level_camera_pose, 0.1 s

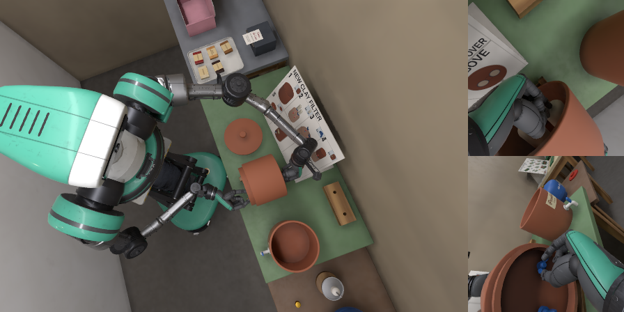R -35 1073 84, 94 0 34, 33 25 -91, 7, tips 6 30 124, 17 60 125, 7 44 72, -10 40 64, -22 40 58. L 99 1069 140, -77 47 -43, -53 -85 1, 0, tips 21 -44 80, 17 -50 125, 6 -43 74, -10 -40 66, -22 -39 60. Base. Camera 1191, -8 97 23, 100 9 0
R491768271594500534533525409007t500500500i500500500m500500500r500500500l500500500 L525767285423547457447415501000t500500500i500500500m500500500r500500500l500500500 B500500500

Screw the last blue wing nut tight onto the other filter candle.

R491769271594500534532526409007t509502500i498502501 Li499497500m500500501l500501500
